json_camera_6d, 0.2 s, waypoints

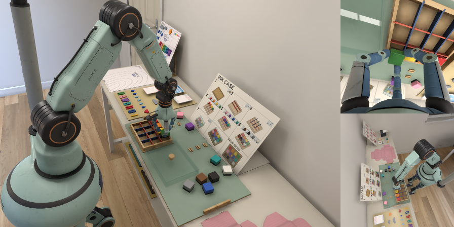R -29 81 1180, -4 81 59, -19 -58 79, 38, tips 0 -26 146, 23 13 146, -24 14 146. Base. Camera 836, 4 -81 -59
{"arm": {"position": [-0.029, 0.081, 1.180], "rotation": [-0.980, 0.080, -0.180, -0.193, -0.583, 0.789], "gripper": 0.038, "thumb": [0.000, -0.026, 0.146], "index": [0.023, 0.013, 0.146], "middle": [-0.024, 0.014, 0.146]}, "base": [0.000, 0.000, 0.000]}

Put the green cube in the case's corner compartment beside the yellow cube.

{"arm": {"position": [-0.030, 0.089, 1.184], "rotation": [-0.978, 0.094, -0.186, -0.205, -0.585, 0.784], "gripper": 0.023, "thumb": [0.000, -0.020, 0.144], "index": [0.015, 0.009, 0.143], "middle": [-0.016, 0.011, 0.143]}, "base": [0.000, 0.000, 0.000]}
